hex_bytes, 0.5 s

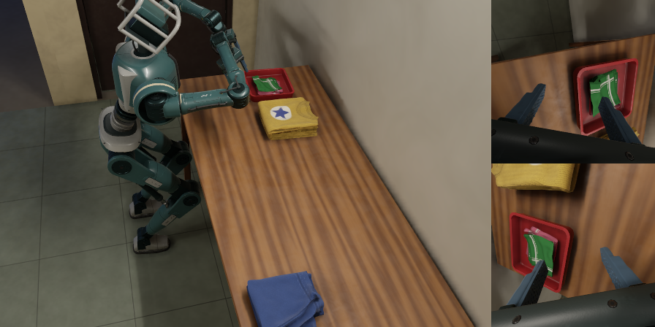R 27 1224 1775, 41 91 11, -73 40 -55, 77. L -10 1235 1968, 41 91 10, 91 -40 -12, 77. Base. Camera 1384, 3 71 70, 100 -5 0

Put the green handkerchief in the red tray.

9B4AC862A61C71159A18A84461B6069E8717A1F192800800800
